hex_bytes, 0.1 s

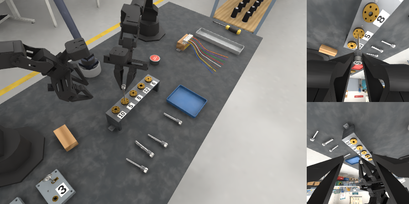R -170 429 367, 50 83 26, -43 -2 90, 56. L -70 484 430, -10 84 -54, 98 -2 -21, 15. Camera 637, 6 79 61, 100 -8 0

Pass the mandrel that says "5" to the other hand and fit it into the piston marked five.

80080080080080080026780E800817800800800D79
